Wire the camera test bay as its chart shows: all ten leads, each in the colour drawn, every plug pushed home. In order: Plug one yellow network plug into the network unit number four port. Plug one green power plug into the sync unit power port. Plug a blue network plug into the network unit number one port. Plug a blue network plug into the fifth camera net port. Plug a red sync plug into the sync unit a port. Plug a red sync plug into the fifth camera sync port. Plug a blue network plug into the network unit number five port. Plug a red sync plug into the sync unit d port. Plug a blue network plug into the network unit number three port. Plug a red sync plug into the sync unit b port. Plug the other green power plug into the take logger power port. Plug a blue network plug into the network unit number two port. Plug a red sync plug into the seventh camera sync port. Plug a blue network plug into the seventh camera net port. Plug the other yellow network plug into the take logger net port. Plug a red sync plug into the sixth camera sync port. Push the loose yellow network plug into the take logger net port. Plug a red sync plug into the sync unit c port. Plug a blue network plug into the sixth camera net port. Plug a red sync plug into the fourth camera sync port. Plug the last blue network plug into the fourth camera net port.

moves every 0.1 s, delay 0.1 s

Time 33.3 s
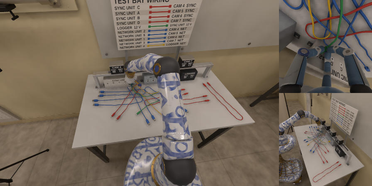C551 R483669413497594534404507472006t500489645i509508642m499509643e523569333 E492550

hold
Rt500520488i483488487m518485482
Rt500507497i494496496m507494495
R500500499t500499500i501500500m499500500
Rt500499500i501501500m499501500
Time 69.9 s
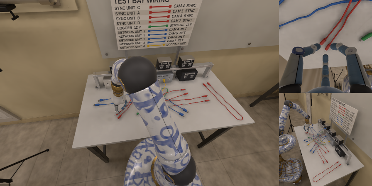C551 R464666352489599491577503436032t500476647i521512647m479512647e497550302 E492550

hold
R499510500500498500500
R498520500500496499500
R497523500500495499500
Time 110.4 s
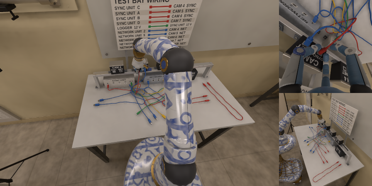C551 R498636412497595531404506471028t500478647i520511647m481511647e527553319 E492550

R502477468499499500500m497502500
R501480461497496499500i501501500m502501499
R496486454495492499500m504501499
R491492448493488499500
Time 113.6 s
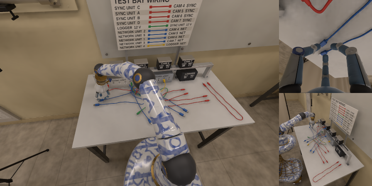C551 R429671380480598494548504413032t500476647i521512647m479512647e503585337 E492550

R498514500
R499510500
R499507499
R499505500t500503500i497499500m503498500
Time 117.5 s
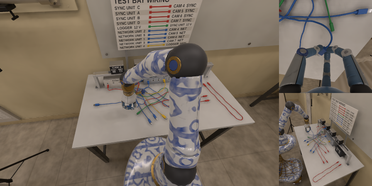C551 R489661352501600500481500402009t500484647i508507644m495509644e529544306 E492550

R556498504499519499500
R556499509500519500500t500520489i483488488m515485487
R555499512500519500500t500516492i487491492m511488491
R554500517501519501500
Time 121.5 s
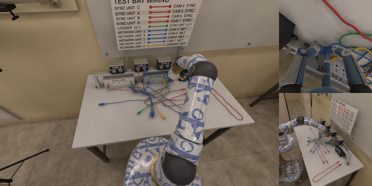C551 R564669420496596529406506467009t500484647i508508644m495509644e557573331 E492550

Rt500524486i480486485m519484484
Ri480485484m520483483
R499499504t500525485i479485483m520482482
R498499507
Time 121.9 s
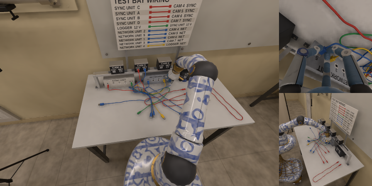C551 R564669420496596529406506467008t500484647i508507644m495509644e557573331 E492550

R498500509m520482482
R498500509
R498499509
R498500509
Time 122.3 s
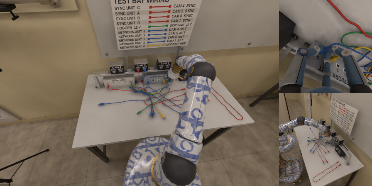C551 R564669422496596528406506467009t500485647i508508644m496509644e557574332 E492550

hold
hold
hold
R498500505
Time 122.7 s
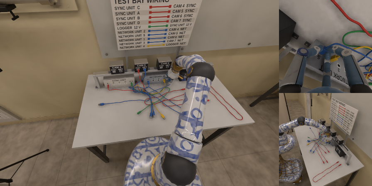C551 R564669423496596529406506467009t500485647i508508644m497509644e557575333 E492550

hold
Rt500528482i473482478m523479477
R497500507t500529481i472481476m524479475
R497501507m525478475
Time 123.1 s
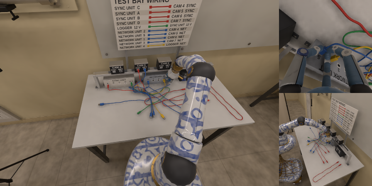C551 R564669423496596529406506467008t500485647i508508644m497509643e557575333 E492550

R497501508
hold
hold
hold
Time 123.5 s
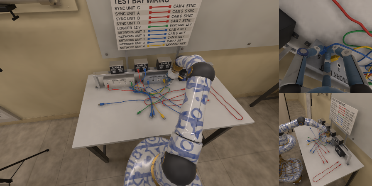C551 R563669424496596529406506467008t500485646i509508644m497509643e557575333 E492550

hold
hold
hold
hold
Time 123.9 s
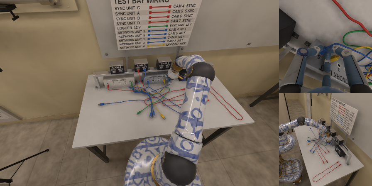C551 R563669424496596529406506467008t500485646i509508644m497509643e557575333 E492550

R499501503
R500501498
R500500498
R500500499
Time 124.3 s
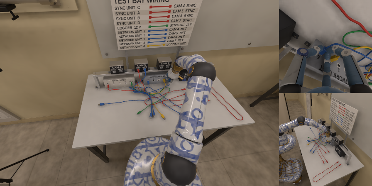C551 R564669422496595529406506467008t500485647i507507643m496509644e557574332 E492550

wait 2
R500500499
Ri474482477m526481475
Rt500522487i481486485m518485484
R500500500t500507495i497495497m501495496
Rt500495500i510502503m488503502
Rt500494500i512503503m486504503
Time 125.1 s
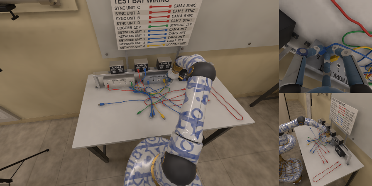C551 R564669422496596529406506467011t500483646i508508643m494510644e557574332 E492550

R500500500t500495500i514503504m485504503
Ri511502503m486502503
Ri510501502m487501502
Rt500501500i509501502m487500502
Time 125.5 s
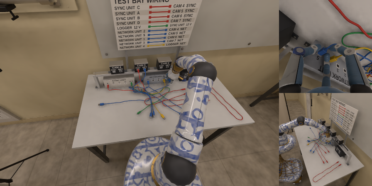C551 R564670422496595529406506466025t500478646i517511646m487513646e558574332 E492550

R500499501m486500502
R500497498i508500502
R501489489m486499502
R503481479t500497501i511501502m485499502
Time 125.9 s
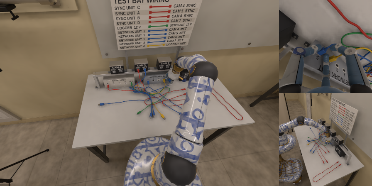C551 R564668420496595530406507466030t500479646i519512647m478512647e558571329 E492550

R507477468498502500500t500497500m491500501
R511478461496504500500i512502502m504501499
R516481457494507500500i498501499m509500499
R522485453492511500500i494500499
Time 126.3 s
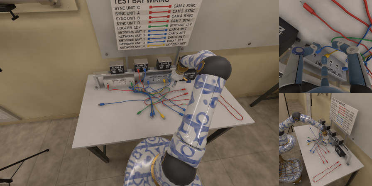C551 R568659405498596527404506472039t500476646i527513648m475513647e558559319 E492550

R530489450489516500500
R537492451486521501500i496499499
R542495456485525502500
R546495460486527503500
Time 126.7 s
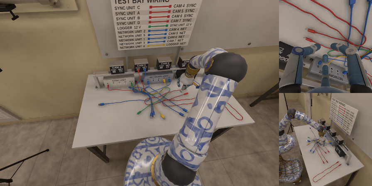C551 R582656385502599511400502499033t500476646i521512647m479512647e559553312 E492550

R548497467488529503500
R550499475491532503500
R550501487496533502500
R548501497500533500500
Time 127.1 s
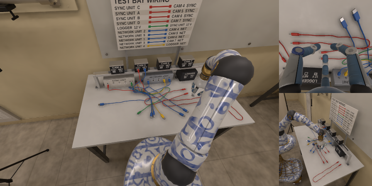C551 R602655374498600499409499542032t500476646i521512646m479512647e565557312 E492550

R544502510503532497500
R540505521504530494500
R534510529505527492500
R529514532505523491500
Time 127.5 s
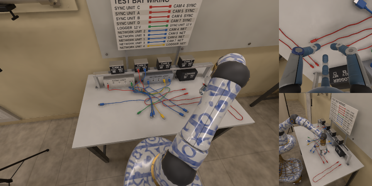C551 R619657381505600503436501576032t500476646i521512646m479512647e570566319 E492550

R520517528503516493500
R513518521502510495500
R507516511502505497500
R503512504
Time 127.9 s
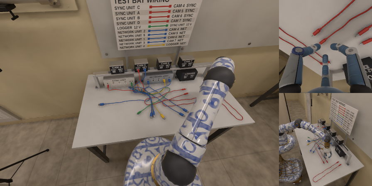C551 R626664389512599504450503587032t500476646i521512646m479512647e571576326 E492550

R501507501
hold
hold
hold
hold
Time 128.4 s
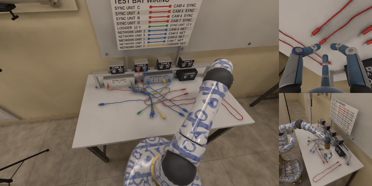C551 R626666390513599505450502587032t500476646i521512646m479512647e571577326 E492550

R501510500500503500500
R502520499500506500500
R503523500500507500500
R503520500500506500500
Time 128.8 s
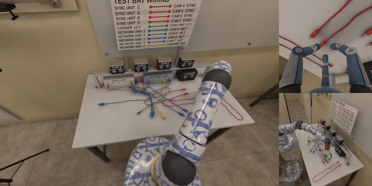C551 R627671389513599504455503589032t500476646i521512646m479512647e572579327 E492550

R502515499
R502512500
R501508500
R500505500t500502500i498499500m503499500
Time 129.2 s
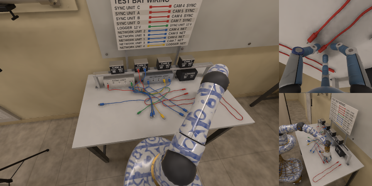C551 R628678389513599503458503591032t500476646i521512646m479512647e573584329 E492550

R500502500t500504500i496498500m505498500
R500503500m505498500
R501504500t500504501i497498501m505497500
R501504500t500504500i497499501m505497500
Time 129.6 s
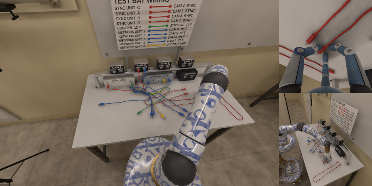C551 R628678390513599503458502591022t500480647i516509645m484509647e573584329 E492550

R501505500t500505500i498499501m505497500
R501505499t500506500i498499502m505497500
R501505499t500499500i503502502m505497500
Rt500504498i498498499m506496497
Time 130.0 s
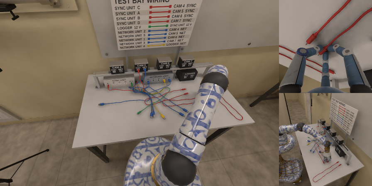C551 R628678390513599503458502591014t500484647i513508646m488507648e574584329 E492550

Rt500511495i490494495m513492492
Rt500517493i484490491m519488487
Rt500516493i484490491m519488487
R500504501500501500500
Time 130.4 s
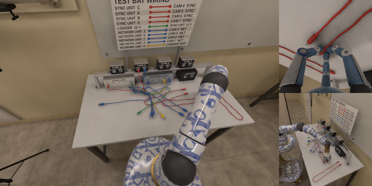C551 R628679389513599503458503591007t500486646i509507644m494507645e573584329 E492550

Rt500515492i487491491m514488489
hold
Rt500518491i484489489m517486487
R499503501t500521489i481487486m520485484
R499502501t500521488i480487485m520484483
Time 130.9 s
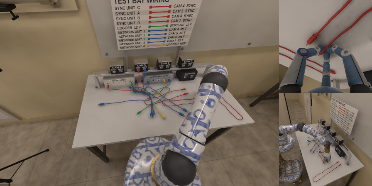C551 R628679389514599503459503591006t500486646i508506644m496507644e573584329 E492550

R500501501
R500498501
R499488500
R498477498500499500500t500519490i483489488m517486486
R494473492500497501500t500515493i487491492m513488490
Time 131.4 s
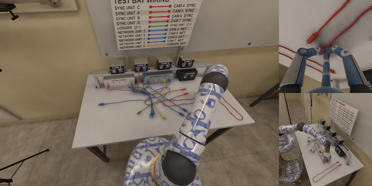C551 R628677389513599503459503591006t500486646i508506644m496506644e573583329 E492550

R489477485500496502500
R481482474499494503500t500516492i487491491e489465484
R474485466498491504500
R467489461498489505500t500518490i484490489m516487487
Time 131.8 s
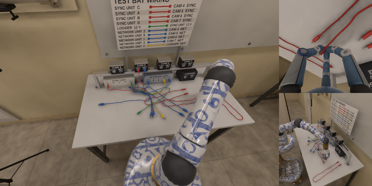C551 R622667381511599504452502588006t500485647i508506644m496507645e568567321 E492550

R463491458497488506500t500520489i482488487m518485485
R458493460497486506500t500522487i480487484m520484482
R455493464496485505500m520484483
R452494468496485505500i480487485
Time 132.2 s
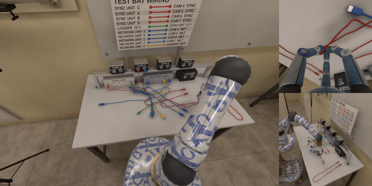C551 R605664365503600503437500578005t500485646i508506644m496506644e562553310 E492550

R449495472496485505500
R446496476496484505500
R444496480497483504500
R443496485497483503500
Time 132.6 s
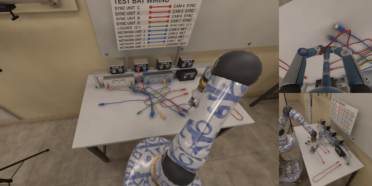C551 R586662355498600499423499564005t500486646i508506644m496506644e556546303 E492550

R442497488498483502500
R441498493499483501500
R441499497500483500500
R441499501501483500500
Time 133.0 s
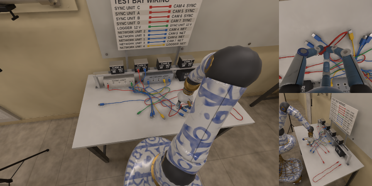C551 R559661350497600496409499541005t500486646i508506644m496506644e544540297 E492550

R441500505502484500500
R442501509503484499500
R442501512504485499500t500520489i482489487m518486485
R443501516505485499500t500519490i484490489m516487487
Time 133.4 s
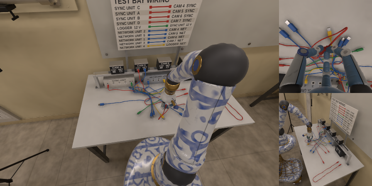C551 R535661353500600499402500518005t500486646i508506644m496506644e536540298 E492550

R445502519506485499500t500516492i487491491m513488490
R447503521506486499500t500517491i486490490m514487488
R447503524507486500500t500519490i483489488m517486486
R449504527507487500500t500521488i481488486m519485484
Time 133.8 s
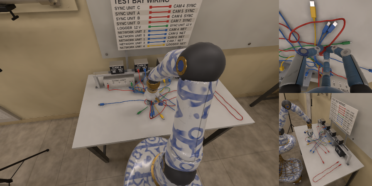C551 R516662360502600506400502500006t500485647i508506644m496506645e530541302 E492550

R452504530507488500500t500522488i480487485m520484483
R454505533508488500500
R456506535508489501500
R460506537507490501500
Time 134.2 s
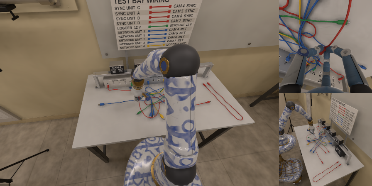C551 R493664375501599517402504480005t500486647i508506644m496506645e520549313 E492550

R464507538506491501500
R472509537505493501500
R479511535504495501500
R488511531
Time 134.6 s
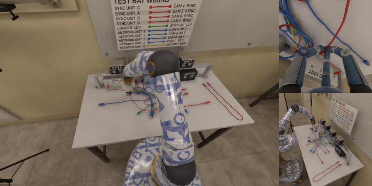C551 R480666389498597523405505470005t500486647i508506644m496507645e515556320 E492550

R494510526502499500500
R499508518
R500505512
Rt500520489i483489487m517486485
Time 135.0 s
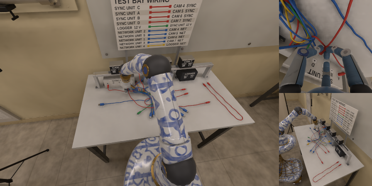C551 R476671400497597525406506467005t500486647i508506644m496507645e513565328 E492550

Rt500516492i487491492m513488490
hold
R500500500i487491491
Ri486491491
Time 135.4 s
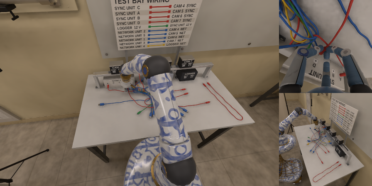C551 R476671401497597525406506467006t500485647i508506644m496507645e513565328 E492550

R499500501
R497497504499503500500
R494495507498505500500
R492494509497506500500
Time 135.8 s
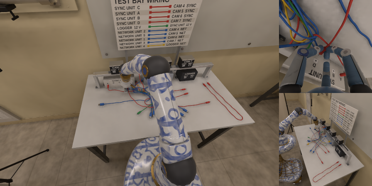C551 R475671402497597525405505469006t500485647i508506644m496507645e512566328 E492550

R492495509497506500500
R494497508
R497499506
R498501506
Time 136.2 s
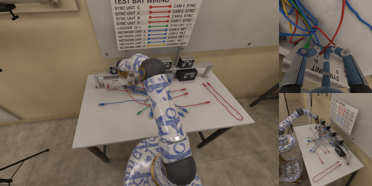C551 R472669406499598521403504476006t500485647i508506644m496507645e510570331 E492550

R498502506
R497502505
R498501504502500500500
R499499504506498500500
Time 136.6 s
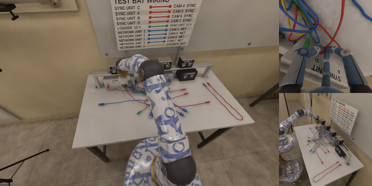C551 R471670408499598522403504476006t500485647i508506644m496507645e509572332 E492550

R499498502510495501500
R499497500508496501500
R499498500504498501500t500519490i484489489m516487487
Rt500521489i482488487m518485485
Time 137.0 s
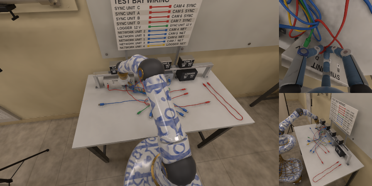C551 R471669409497595531404506472006t500485647i508506644m496506645e509568329 E492550

Rt500523487i480487484m520484482
Rt500524486i479486483m521483481
R499500503i478485483m522483480
R499500505
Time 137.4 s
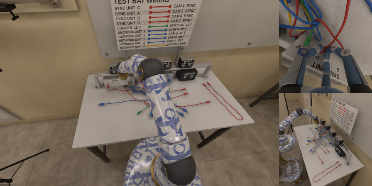C551 R471669409497595532404506472005t500486647i508506644m496506645e509568329 E492550

R499500506
R499500506
R499500506i478485482
R499500507
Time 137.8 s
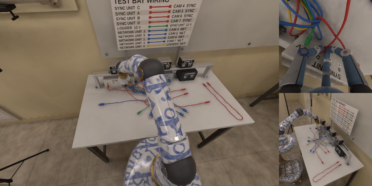C551 R471669410497595532404506472005t500486647i508506644m497506645e509570330 E492550

R499500508
R499500508
hold
hold
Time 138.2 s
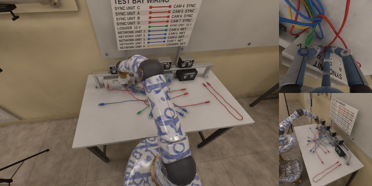C551 R471669412497595531404506472005t500486647i508506644m497507644e509571331 E492550

hold
R500500501
R500500498
R500500498
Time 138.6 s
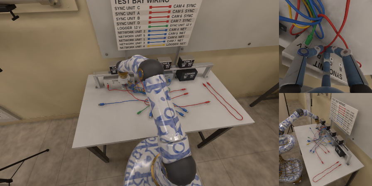C551 R471669411497595532404506472005t500486647i508506644m497507645e509570330 E492550

Rt500524486
Rt500519490i484489488m516486486
Rt500518491i485490490m515487488
Rm515488488
Rt500512493i491493493m508491492
Rt500501497i502499499m496499498
Rt500494499i510504502m487504501
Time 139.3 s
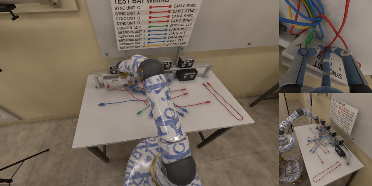C551 R471669411497595532404506472006t500485647i508507644m496507645e509570330 E492550

Rt500493500i511504503m486504502
Rt500494501i512504503m486505503
Rt500498501i506502502m487503503
Ri501501500m487503502
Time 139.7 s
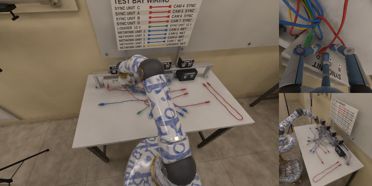C551 R471669410497595532404506471024t500478646i519510647m488510645e509570330 E492550

Rm487502503
R499499502m487502503
R500497499m487501503
R501490490m487501502
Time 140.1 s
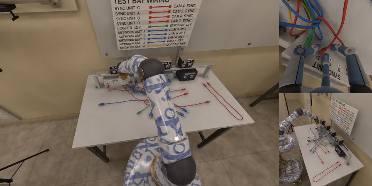C551 R471669410497595532404506471026t500478647i519511646m484511646e509569330 E492550

R503482480t500498500i502501500m486502501
R506477470499502500500m494502500
R510477464498504499500m504500499
R516480459496509499500m508499499
